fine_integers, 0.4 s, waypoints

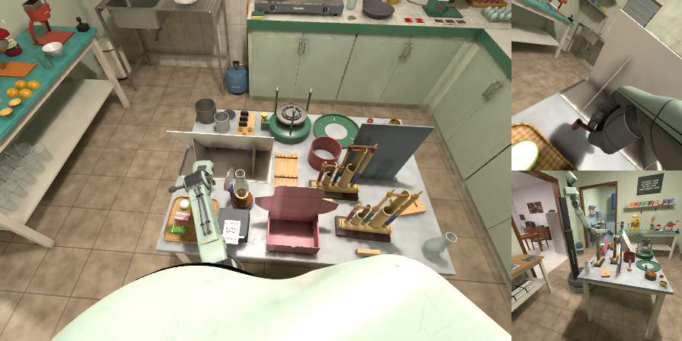R 675 -234 65, 9 -5 -99, 82 -56 10, 3, tips 19 44 148, 31 64 150, 9 66 150, -13 50 69. Base. Head -39 55. Camera 86 -45 974, 45 -36 -82, -63 -78 0
67549,-23395,6493,26965,14327,770,253,1900,4367,14836,3066,6439,15026,876,6621,14963,-1333,4976,6939,0,0,0,-6802,9609

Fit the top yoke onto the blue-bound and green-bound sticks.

67603,-23433,6926,26974,14339,747,0,2127,6205,14201,2886,5502,14647,773,5744,14561,-1333,5182,6796,-1,0,1,-6797,9606
